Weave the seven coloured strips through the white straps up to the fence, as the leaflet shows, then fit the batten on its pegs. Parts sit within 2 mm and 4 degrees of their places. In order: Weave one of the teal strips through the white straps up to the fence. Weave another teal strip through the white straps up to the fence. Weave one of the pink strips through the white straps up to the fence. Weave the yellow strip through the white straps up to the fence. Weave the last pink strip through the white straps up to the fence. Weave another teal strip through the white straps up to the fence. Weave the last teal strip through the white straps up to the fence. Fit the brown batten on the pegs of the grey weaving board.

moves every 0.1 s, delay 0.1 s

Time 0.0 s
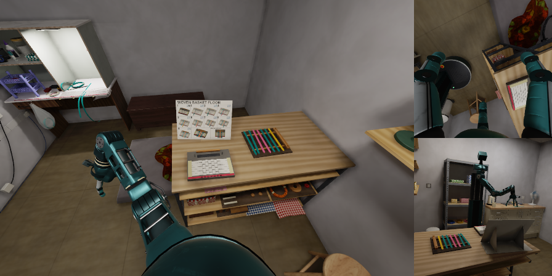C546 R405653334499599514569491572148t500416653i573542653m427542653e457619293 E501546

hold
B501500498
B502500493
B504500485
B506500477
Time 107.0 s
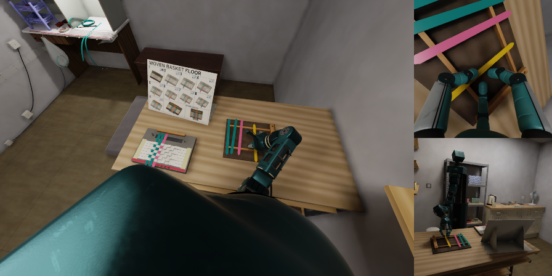C558 R567676355506584554591473532022t500480653i517510653m483510653e538633279 E544558

hold
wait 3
R501505507
R502510513
R502512514
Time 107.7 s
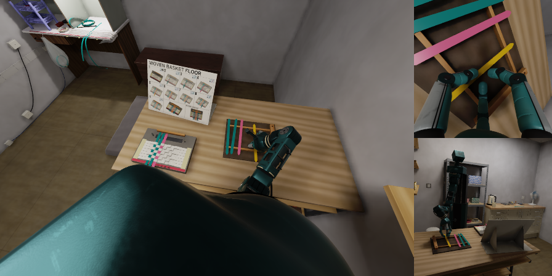C558 R567678357506584554591473532022t500480653i517510653m483510653e539633280 E544558

R501511512
R501509508
R501507505500500499500
R500505502
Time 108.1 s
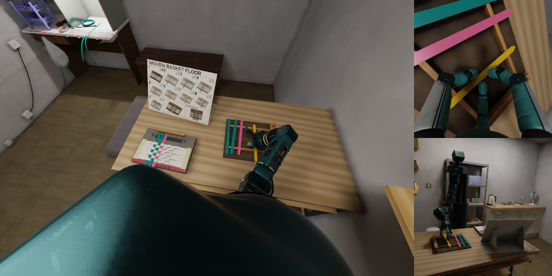C558 R568682361506584554591473532022t500480653i517510653m483510653e540630283 E544558

hold
R500500500
Rt500503500i497498500m503498500
Rt500502499i497498499m503498499
Rt500505498i493496497m507496497
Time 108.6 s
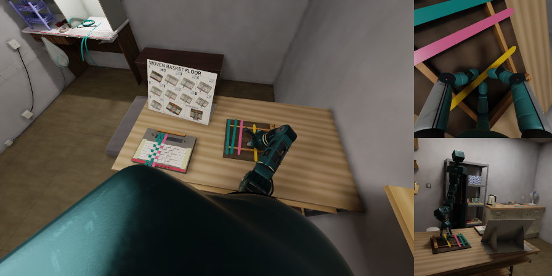C558 R568683362507584554591472532020t500482653i516509653m484509653e540630284 E544558

Rt500501500i499500500m501499500
Rt500503499i497498498m504498498
Rt500506498i494497497m508495496
hold
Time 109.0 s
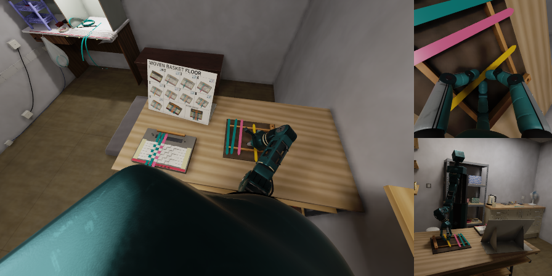C558 R568683362507584554591472532014t500483652i512507651m486508652e540630284 E544558

hold
hold
Rt500506497m506496497
hold
hold
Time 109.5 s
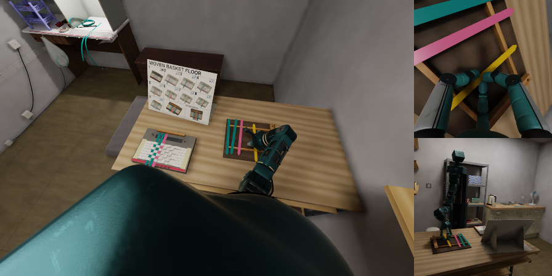C558 R568683362507584554591472532009t500484652i507504648m487507652e540630284 E544558

R498488500
R493478498
R477480494
R459489489500501500500
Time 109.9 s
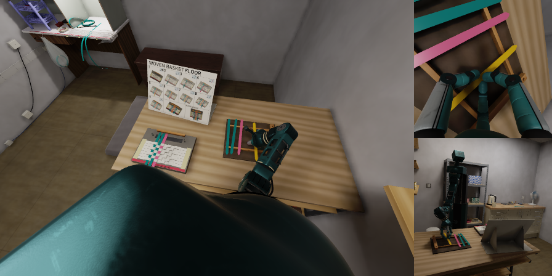C558 R566678361507584554591472532009t500484652i507504648m487507652e539631283 E544558

R448496486
R445499484500501501500
R446501483500501501500
R447501483
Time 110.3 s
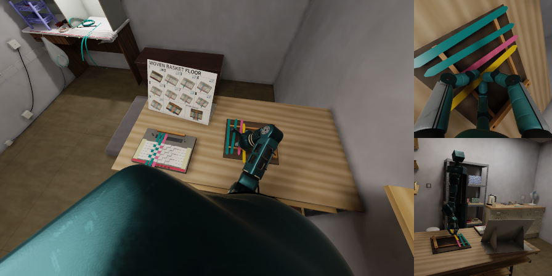C558 R547675356508584554591472530009t500484652i507504648m487507652e528639275 E544558

R447501482500501500500
R446500480
R447500479
R448500479500501501500
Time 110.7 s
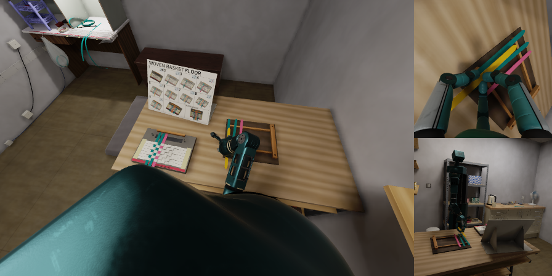C558 R524676347509584553592472529009t500484652i507504648m487507652e516644263 E544558

R448501478
R448501476
R449500475
R450500474500501500500
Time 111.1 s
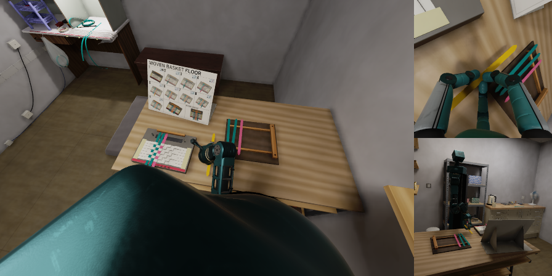C558 R502676338509584553592473528009t500484652i507504648m487507652e510646251 E544558

R450500473
R451500473
R451500472501500501500
R452501471500501501500
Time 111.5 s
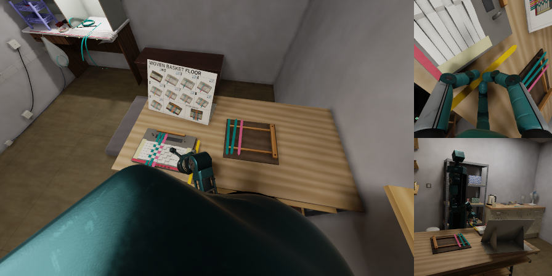C558 R482676326510584553592472526009t500484652i507504648m487507652e510647242 E544558

R452500469500501501500
R452500469
R453500468500500501500
R454500467
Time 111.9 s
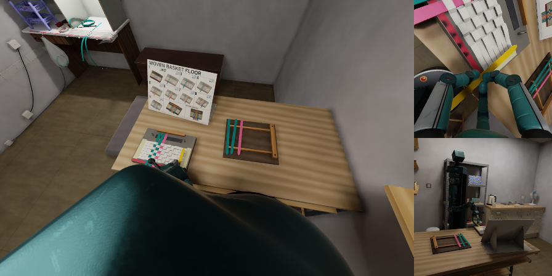C558 R461676314511584554593472525009t500484652i507504648m487507652e511647241 E544558

R455500465500501501500
R455500465
R457500466
R461501468499500501500
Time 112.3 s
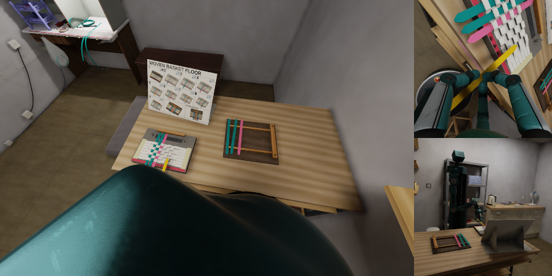C558 R442676299511583554593472523009t500484652i507504648m487507652e507647244 E544558

R471503476
R483504486
R492504493
R497502497500500500500
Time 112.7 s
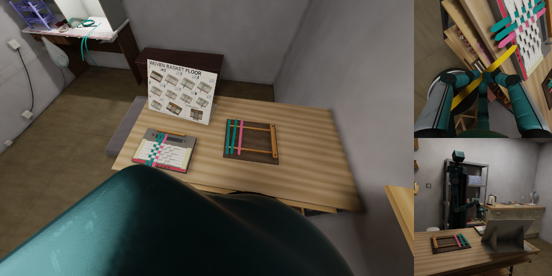C558 R430677289511584553593473523009t500484652i507504648m487507652e500646246 E544558

hold
hold
hold
hold
hold
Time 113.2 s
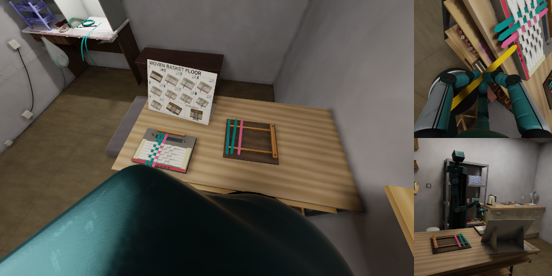C558 R429677288511584553593473523009t500484652i507504648m487507652e499646246 E544558

R501502506498501501500
R503504512497501501500
R504505514498501500500
R504505514499501500500
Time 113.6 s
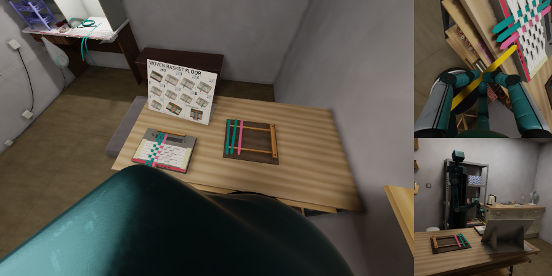C558 R430678291511585551594474523009t500484652i507504648m487507652e499646246 E544558

R503504514
R503502515
R503501516
R504501517501500500500
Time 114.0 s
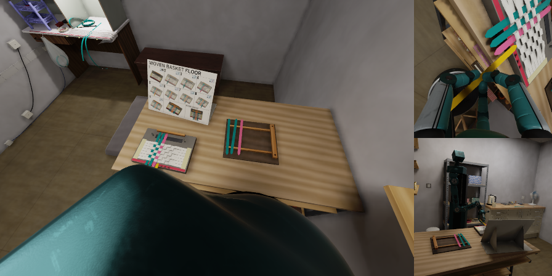C558 R431680297511586550594474522009t500484652i507504648m487507652e499646247 E544558

R504501518
R504501518
R504501517501500500500
R503500515
